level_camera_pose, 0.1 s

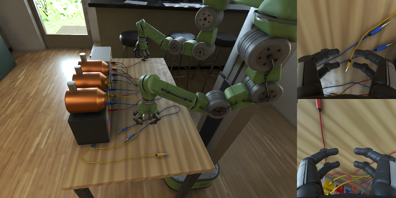R -21 574 1149, 1 100 0, 74 -1 -67, 34, tips 18 -25 131, 18 25 130, -18 25 130, -18 -25 131. L 26 620 522, -1 100 3, -99 -1 -10, 32, tips 18 25 131, 18 -24 131, -18 -24 131, -18 23 131. Base. Camera 672, 4 66 75, 100 -6 0
R495644537501600500574499433034t500500500i500500500m500500500r500500500 L507655381499600503401499490032t500500500i500500500m500500500r500500500 B500500500

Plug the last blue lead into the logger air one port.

R495643537501600500574499433033m500501500r500499500 L511656387500600503400500507033i500499500m500499500r500501500
